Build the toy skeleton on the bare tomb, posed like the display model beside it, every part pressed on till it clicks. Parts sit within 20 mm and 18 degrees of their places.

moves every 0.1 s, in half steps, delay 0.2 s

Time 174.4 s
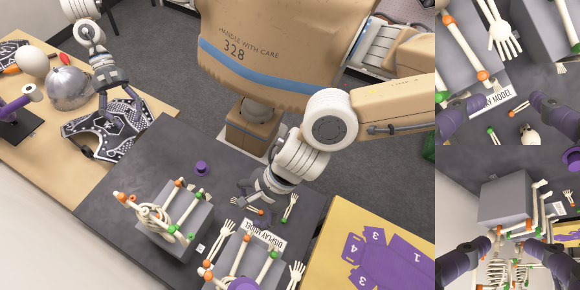C559 R437644356535564432589500545031t500476646i500523646e405590459 L521646293474596488443495582040t500529646i500472646e589555303

L573586528490492511500e562592472
L574584532491488510500e564602479
L573580534491488508500e556600489
L571578534492488504500e552596500
L564568529494488500500e542580505
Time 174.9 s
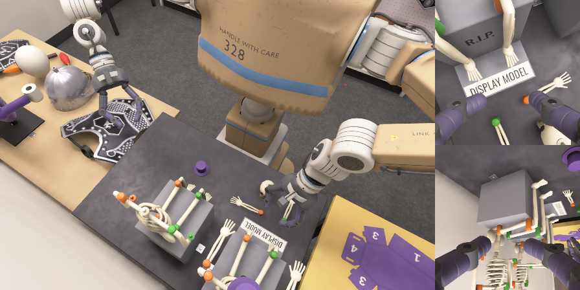C559 R437644356535564432589500545031t500476646i500523646e405590459 L541670299467592478437495577040t500529646i500472646e606578295

L553562526497490497500e525562506
Re499494496 L539552521498492493500e511554504
L522530511e505532504
Le501508503
hold
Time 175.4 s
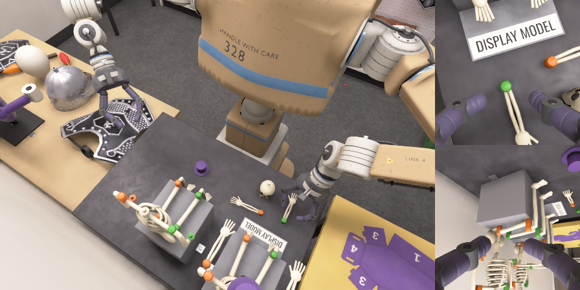C559 R437644356535564432589500545031t500476646i500523646e405591459 L556689307470591471430499571040t500529646i500472646e616599295

hold
hold
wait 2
L498498499
hold
hold
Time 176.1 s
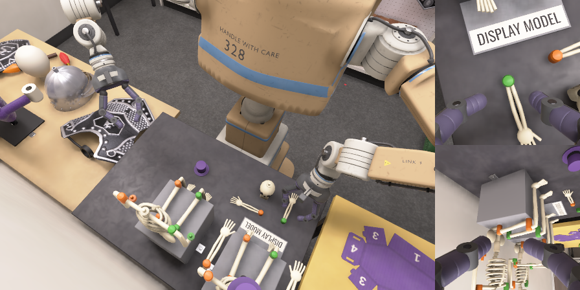C559 R437644356535564432589500545031t500476646i500523646e405590459 L557691307471591471429500571040t500529646i500472646e616600296

hold
L495520496500498500500t500495500i500504500
L488542492
L489544490t500495500i500504500
L490538491t500495500i500504500
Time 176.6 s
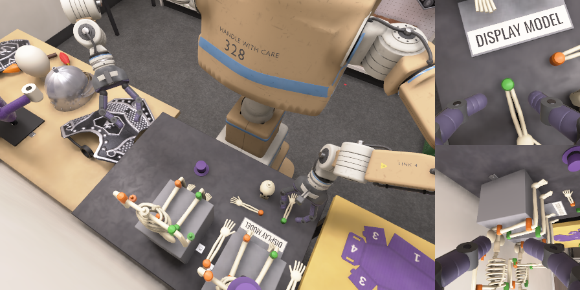C559 R437644356534564432589500545031t500476646i500523646e405590459 L556694306472591471429500570037t500527646i500473646e615601296

L492528493t500495500i500504500
L494518494t500495500i500504500
L497510497t500495500i500504500
Lt500495500i500504500
Lt500496500i500504500
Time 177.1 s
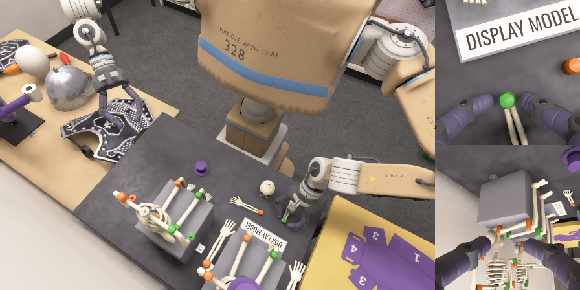C559 R437644356534564432589500545031t500476646i500523646e405590459 L553703303472591471429500570023t500519646i500479646e614608296

Lt500495500i500504500
Lt500495500i500504500
Lt500495500i500504500
L504498499t500498499i500502499
L504482499t500493497i500510496
